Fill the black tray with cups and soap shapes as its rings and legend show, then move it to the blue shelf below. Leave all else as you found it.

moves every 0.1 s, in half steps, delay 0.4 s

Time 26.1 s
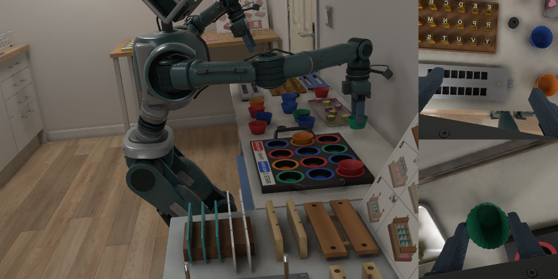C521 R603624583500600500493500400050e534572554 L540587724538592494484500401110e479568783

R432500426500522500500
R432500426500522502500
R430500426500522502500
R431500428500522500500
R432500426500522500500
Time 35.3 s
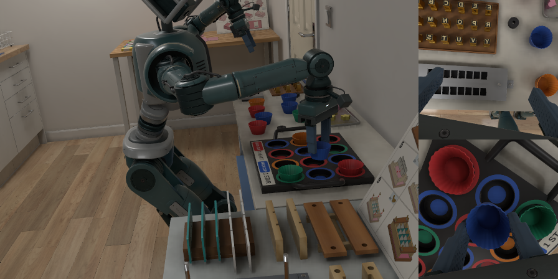C521 R559619517500600501429500430050e485574517 L540587724538592494484500401110e479569783

hold
R500504500
R502520502
R502538502
R500544502
R498538500
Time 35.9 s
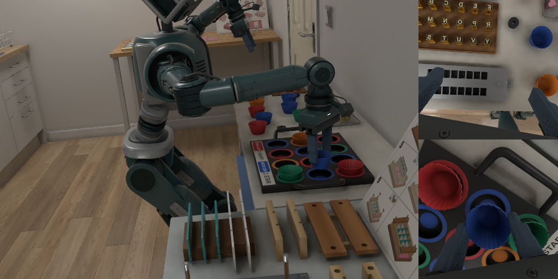C521 R558622513500600500429500430050e484575517 L540587724538592494484500401110e479569783

R500522500
hold
hold
R500502500500500500540
R500498500500500500540
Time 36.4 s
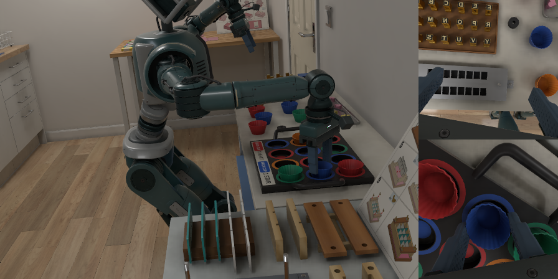C521 R558631513500600500429500430050e483576516 L540587724538592494484500401110e479569783

R499482504500502500540
R497464514500502500540
R490464539500500500538
R482474566
R476486585
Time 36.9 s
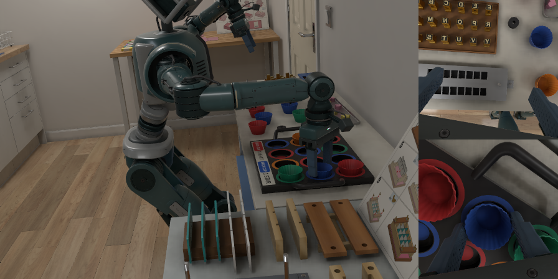C521 R558631513500600500429500430061e483576516 L540587724538592494484500401110e479569783

R474494593
R471498596
R471500596
R473500597
R475500597e522490505 Le500500498
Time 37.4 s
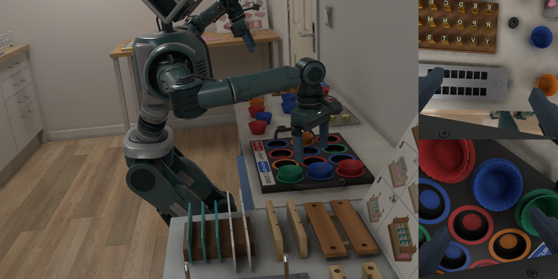C521 R555624526501600500428500430106e481576516 L540587724538592494484500401110e479569783

R473500597500500502500
R473500597
R473502599
R473500597
R473500597
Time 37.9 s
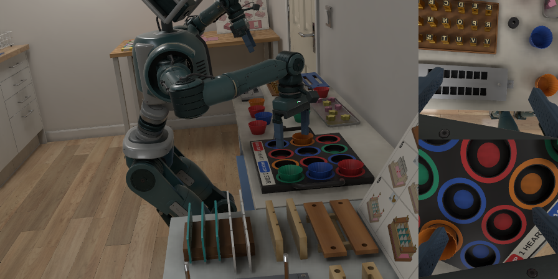C521 R547624553501600500428500430108e482575516 L540587724538592494484500401110e479569783

R475500597
R475500597e571484531
R474500595e575482540
R474502595e578484547
R475506589
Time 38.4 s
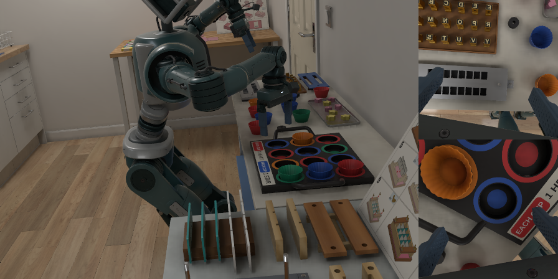C521 R540624579500600499428500430108e495573520 L540587724538592494484500401110e479569783

R481512570
R488516549
R493510525
hold
R500500500
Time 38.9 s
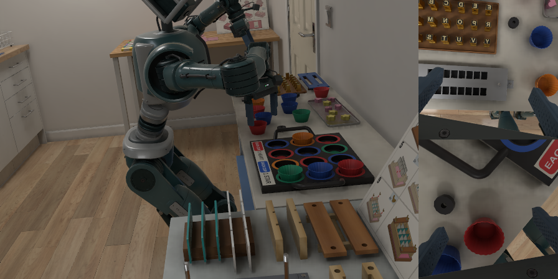C521 R533624605500600500428500430108e516569532 L540587724538592494484500401110e479569783

hold
hold
hold
R496514501500500500460
R493526503500500500460
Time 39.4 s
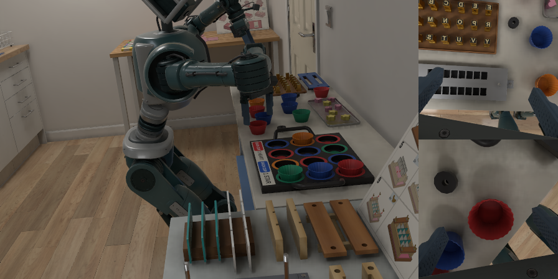C521 R531626612500600500428500430108e521570537 L540587724538592494484500401110e479568783

R494528501500500500460
R498522500500500500460
R500514500500500500460
R500504500500500500468
hold
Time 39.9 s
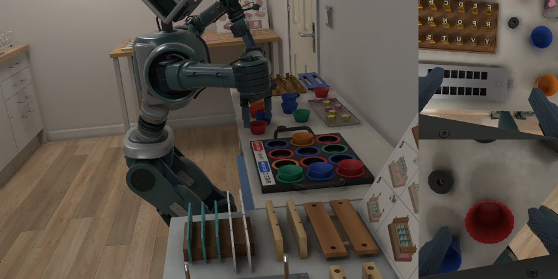C521 R530630612500600500428500430094e522571537 L540587724538592494484500401110e479569783

hold
hold
R502496500
R500478500500500500493
R501456496
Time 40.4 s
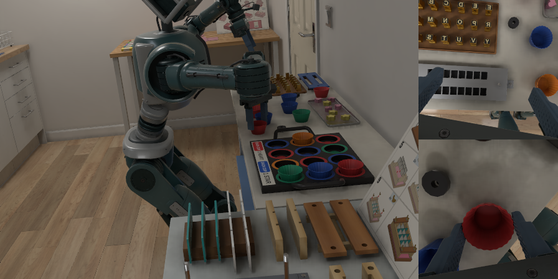C521 R530632612500600500428500430057e522573537 L540587724538592494484500401110e479569783

R506442481
R515440460e462472469
R522454435500500500490e442482457
R526474424
R517492448
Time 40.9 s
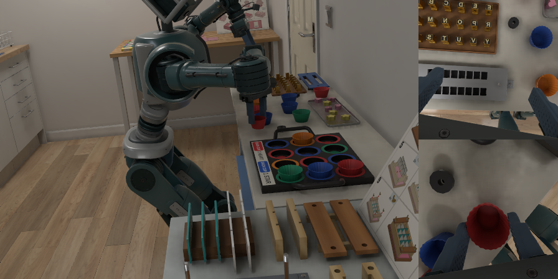C521 R530626611500600500428500430049e521571537 L540587724538592494484500401110e479569783

R506500483500500502503
hold
hold
R500500500
R502500492
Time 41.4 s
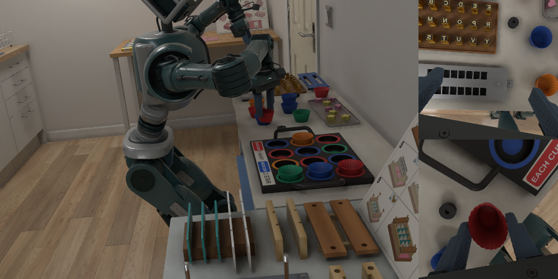C521 R535617597500600501428500430044e508568527 L540587724538592494484500401110e479569783

R510498473
R519498451
R525500430
R530500414
R532500409
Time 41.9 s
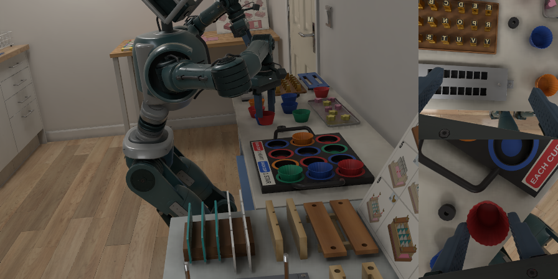C521 R536617596499600500428500430050e508568527 L540587724538592494484500401110e479569783

R532500409
R534500407
R534500407
R534500409
R534500409
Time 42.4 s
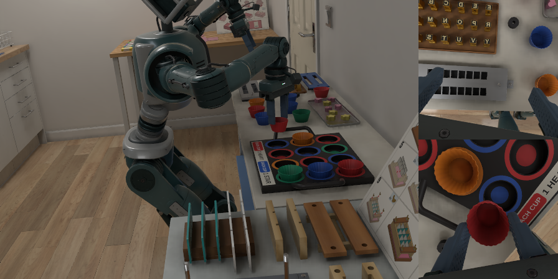C521 R543617574499600500428500430050e495572520 L540587724538592494484500401110e479569783

R534500407500500498500
R531502411
R529506420
R524512436
R514522462e500498502
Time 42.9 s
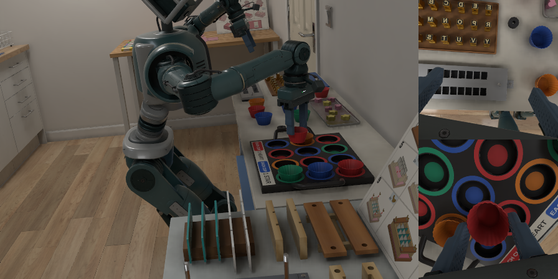C521 R552617549499600500428499430050e487574517 L540587724538592494484500401110e479569783

R505526485e498498500
R503514497e498500500
hold
R500500500
hold
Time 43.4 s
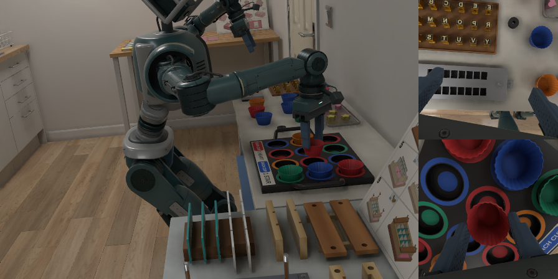C521 R558621532499600501428500430050e486574517 L540587724538592494484500401110e479569783

R500508500
R502526502
R500540502
R500542502
R500532500
R500516500
hold
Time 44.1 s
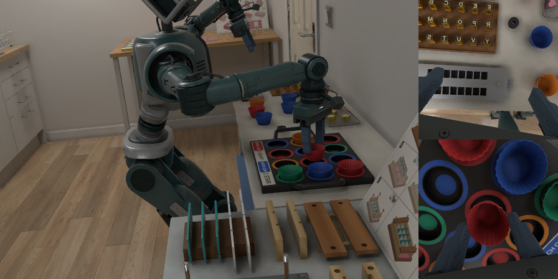C521 R559625532500600500428500430050e486575517 L540587724538592494484500401110e479569783

hold
R500504500500498500540
R500496500500498500540
R501482506500500500540
R502464519500500500540
R506466550500500500540
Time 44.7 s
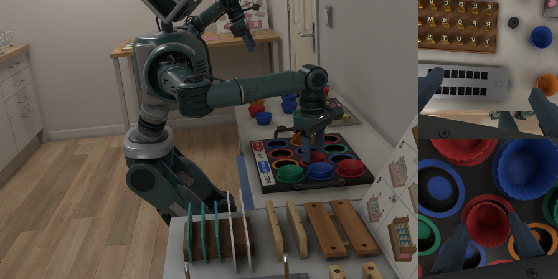C521 R559630532500600500428500430050e485576517 L540587724538592494484500401110e479569783

R510478580
R512490599
R513498605e553488519
R513500605e557486522
R515498605500500500500e562488527
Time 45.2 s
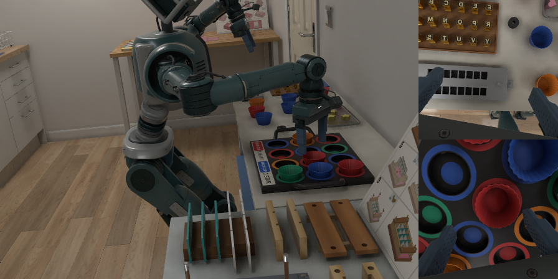C521 R559624540500600500429500430090e487575517 L540587724538592494484500401110e479569783

R512500607
R512502607
R515500605
R515500605
R514500607
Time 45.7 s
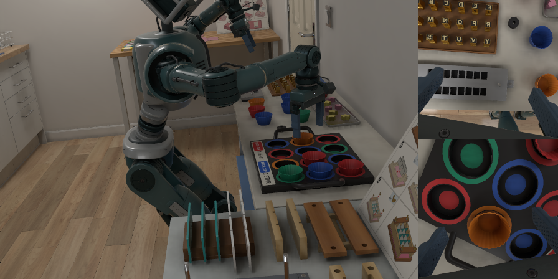C521 R563623568500600500429500430108e501572523 L540587724538592494484500401110e479569783

R512500607e566490563
R513500605e563490569
R513500605e560494574
R513504605e555494579
R513506601502498500500
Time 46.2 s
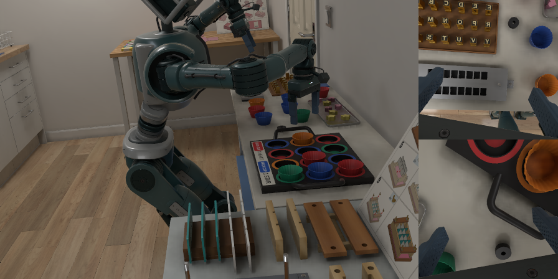C521 R566624598500600500429500430108e520571536 L540587724538592494484500401110e479569783

R512510580
R507514555
R503512525
R500504508
hold
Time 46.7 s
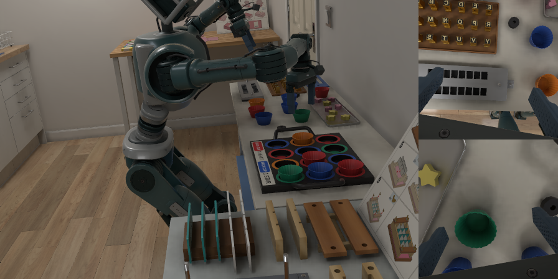C521 R570624626500600500429500429108e536569557 L540587724538592494484500401110e479569783

R500500500500500500500
R500502498500500500460
R500514498500502500460
R500524500500502500460
R500528500500500500460
R500522500500500500463
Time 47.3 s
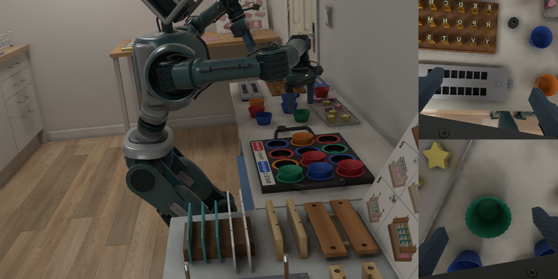C521 R570626631500600500429500430108e539570563 L540587724538592494484500401110e479569783

R500512498
R500504500
R500502500
hold
hold
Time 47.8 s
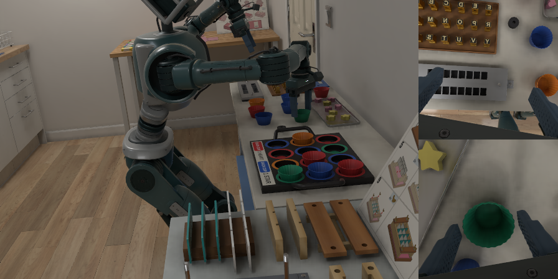C521 R570632631500600500429500430067e539573563 L540587724538592494484500401110e479569783

R500498500
R500476500
R501452494
R501438474498500500497
R504438452
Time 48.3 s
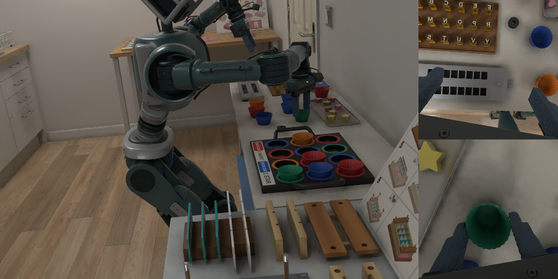C521 R570632631500600500428500430052e539573563 L540587724538592494484500401110e479569783

R508456424
R508476404
R510490396
R508498393
R508502393500500500500e450502438
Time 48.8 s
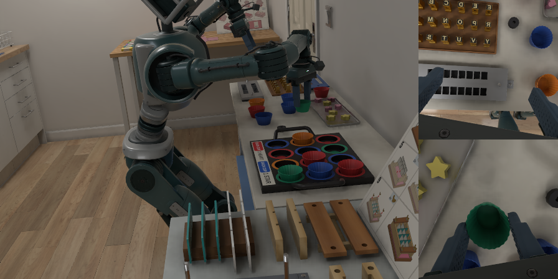C521 R571620625500600500428500430050e537568559 L540587724538592494484500401110e479569783

R510502394
R510500394
R510500396
R510500396
R510500394
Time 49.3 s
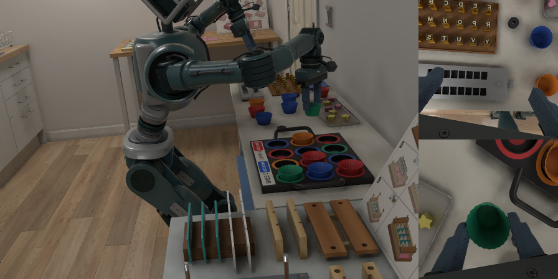C521 R573617597500600500428500430050e525568541 L540587724538592494484500401110e479569783

R510504396
R509510402500500500500
R506520424
R504526452
R503520478
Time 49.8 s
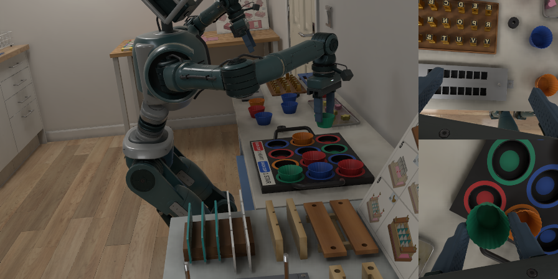C521 R576617568500600500428500430050e513570530 L540587724538592494484500401110e479569783

hold
hold
hold
R502520502e498498500
R502538502
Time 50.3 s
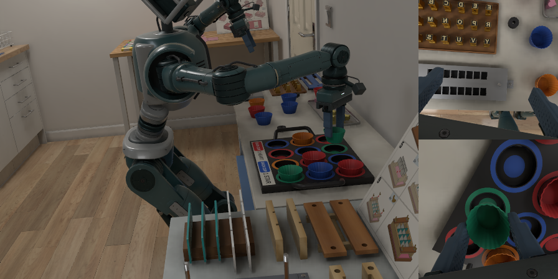C521 R578622551499600500429500430050e508573526 L540587724538592494484500401110e479569783

R502542502
R500536502500500498500
R500522500
R500508500
hold
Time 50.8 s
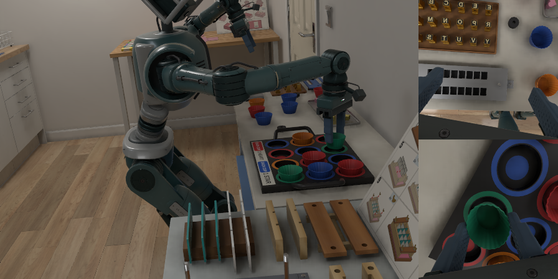C521 R578627551500600500429500430050e508573526 L540587724538592494484500401110e479569783

hold
R500498500500500500540
R500494502500500500540
R499480504500500500540
R494466511500500500540
R482466535500500500540
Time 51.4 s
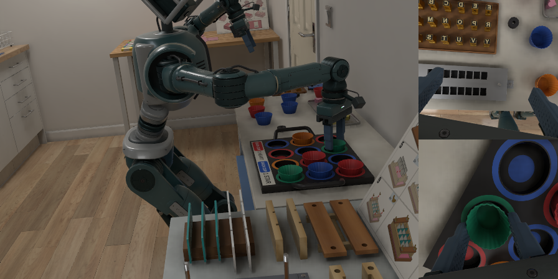C521 R578631551500600500429500430050e507575526 L540587724538592494484500401110e479569783

R471474561
R463486580
R459494587
R457498589
R457500589e518488512
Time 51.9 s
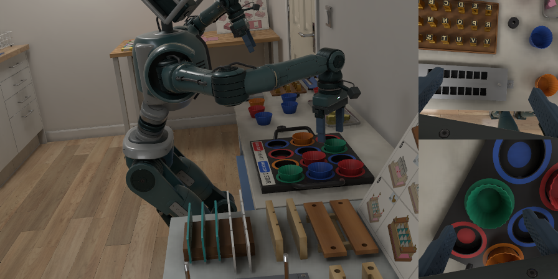C521 R575625557500600500429500430090e507573526 L540587724538592494484500401110e479569783

R456500591502500502500e523490515
R456500591e532492523
R456500591
R456500591
R457500589
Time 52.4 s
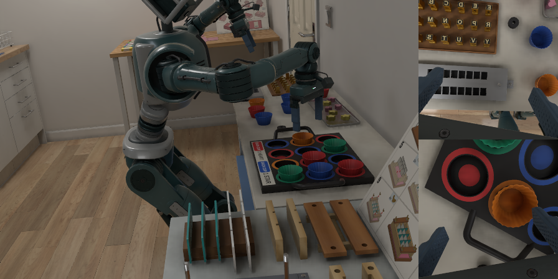C521 R564623581501600500428500430108e510572528 L540587724538592494484500401110e479569783

R457500589
R459500589
R458500591
R457502589
R460506583
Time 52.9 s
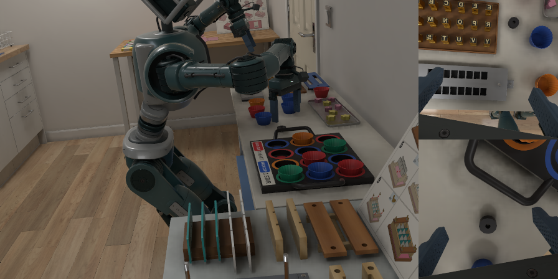C521 R552623605500600500428500430108e520570536 L540587724538592494484500401110e479569783

R467512567e535494556
R478516544
R489512522
hold
hold
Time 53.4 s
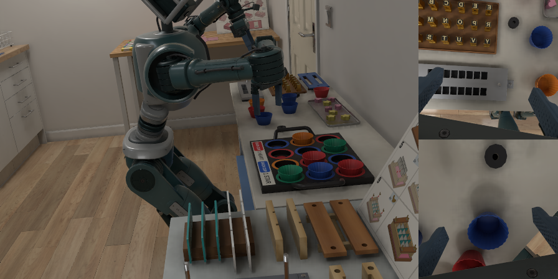C521 R540624629500600500429500430108e533569553 L540587724538592494484500401110e479569783

hold
hold
R500514500498500500460
R498526502498500500460
R496528501498500500460
R498524500500500500460
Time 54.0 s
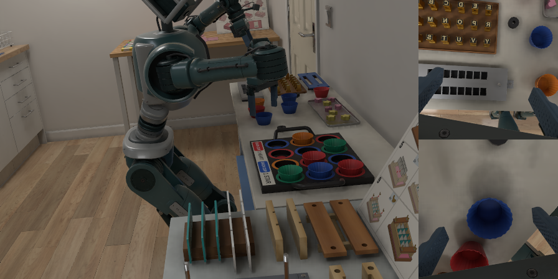C521 R538626633500600501429500430108e536569558 L540587724538592494484500401110e479569783

R500514500500500500460
R500504500500500500468
hold
R500500500
hold
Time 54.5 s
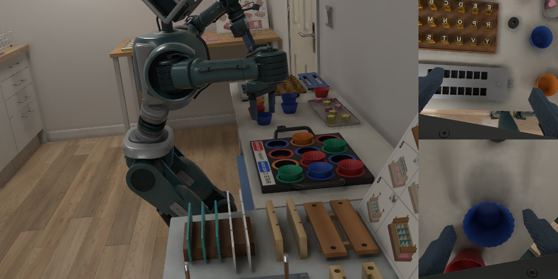C521 R538631633500600499428500430081e537571559 L540587724538592494484500401110e479569783

R500496500
R500476500500500500492
R503454497
R508442481
R515440460
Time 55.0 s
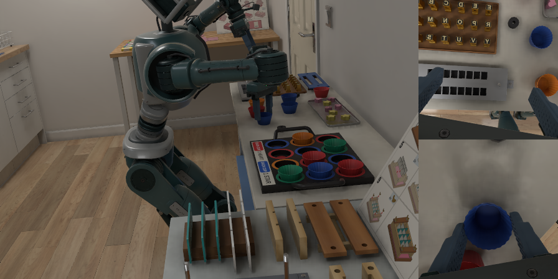C521 R538632633500600499429500430054e537572559 L540587724538592494484500401110e479569783

R524454436
R532474417
R527492428
R513498466
hold
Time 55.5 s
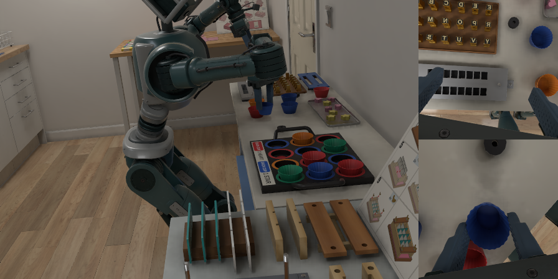C521 R540620629500600500428500430048e534566555 L540587724538592494484500401110e479569783

hold
hold
R509500475
R519498449
R528498424
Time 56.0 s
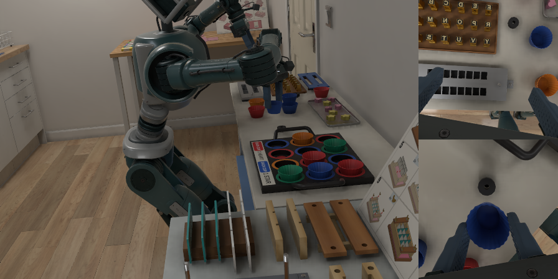C521 R545617616500600500429500430048e527567544 L540587724538592494484500401110e479569783

R536500409
R540500400
R540500398500500500500
R540500398
R540500398e457502472
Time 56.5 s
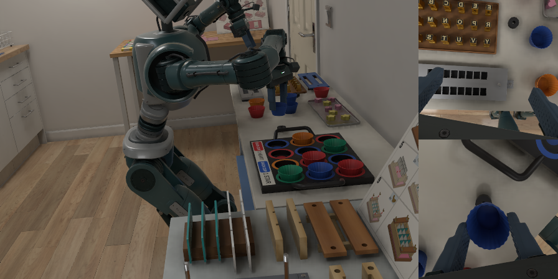C521 R548617606500600500428500430048e521568537 L540587724538592494484500401110e479569783

R540500398500500500500e462500478
R540500400
R540500400
R540500400
R540500398500500498500
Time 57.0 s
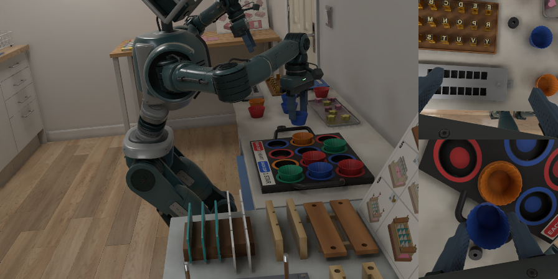C521 R559617578499600500428500430048e507571526 L540587724538592494484500401110e479569783

R540502400
R538504406
R534508417
R524520446
R512528474
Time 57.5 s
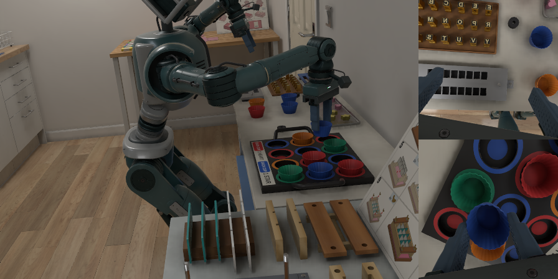C521 R570617551500600501428500430048e502572523 L540587724538592494484500401110e479569783

R504522491
hold
hold
hold
R502520502
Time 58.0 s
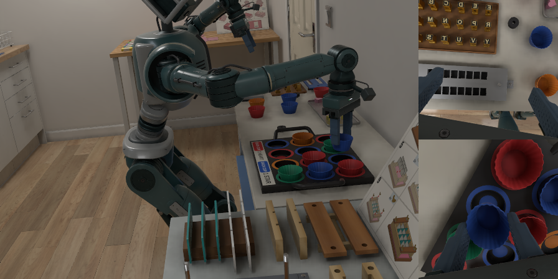C521 R577621532500600500428500430048e503574524 L540587724538592494484500401110e479569783

R502538502e498504500
R500544502
R502534502
R500522502
hold
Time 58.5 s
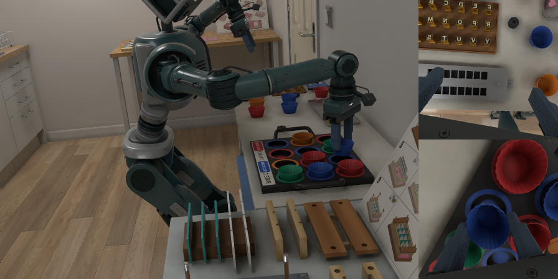C521 R577625532500600500428500430048e503574524 L540587724538592494484500401110e479569783

hold
hold
hold
R500498500500500500540
R500492500500500500540
R499478504500500500540
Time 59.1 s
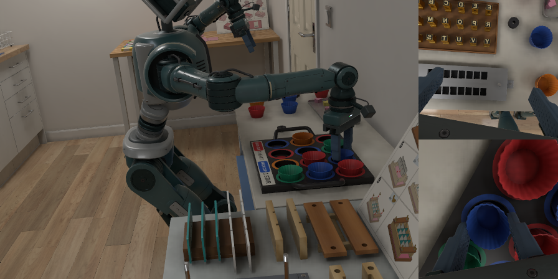C521 R577631532500600500428500430048e503576524 L540587724538592494484500401110e479568783

R495466513500500500540
R485466542500500500540
R477474569500500500532
R469486588
R467496597
R465500599
